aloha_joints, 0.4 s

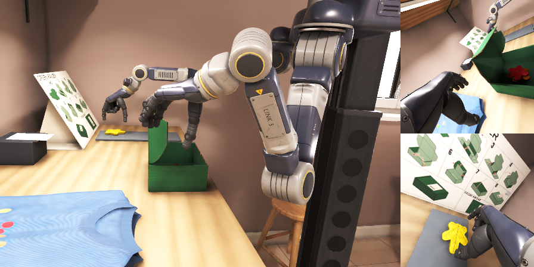R joints 26 74 -64 32 55 -53 8, 743 -316 79, 0 0 -100, 100 -7 0, 55, tips 15 -1 124, 15 94 125, 6 43 74, -10 40 66, -21 39 59. L joints 60 30 -11 114 66 -109 -38, 407 332 193, 26 -17 -95, -80 51 -31, 78, tips 15 0 125, 21 -93 126, 4 -93 126, -12 -94 121, -27 -93 108. Torso joints 554. Base. Camera 331 908 331, 2 -97 -23, -100 -4 7
[1.042, 0.521, -0.190, 1.982, 1.155, -1.906, -0.672, 0.81, 0.015, 0.000, 0.125, 0.021, -0.093, 0.126, 0.004, -0.093, 0.126, -0.012, -0.094, 0.121, -0.027, -0.093, 0.108, 0.456, 1.285, -1.110, 0.561, 0.952, -0.919, 0.139, 0.57, 0.015, -0.001, 0.124, 0.015, 0.094, 0.125, 0.006, 0.043, 0.074, -0.010, 0.040, 0.066, -0.021, 0.039, 0.059, 0.554, 0.000, 0.000, 0.000]

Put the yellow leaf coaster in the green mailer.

[1.042, 0.521, -0.190, 1.982, 1.156, -1.906, -0.672, 0.81, 0.015, 0.000, 0.125, 0.021, -0.092, 0.126, 0.004, -0.092, 0.126, -0.012, -0.094, 0.121, -0.028, -0.095, 0.107, 0.380, 1.244, -1.097, 0.444, 0.940, -0.823, 0.115, 0.56, 0.015, 0.000, 0.124, 0.015, 0.094, 0.125, 0.006, 0.044, 0.074, -0.010, 0.040, 0.066, -0.021, 0.039, 0.059, 0.554, 0.000, 0.000, 0.000]
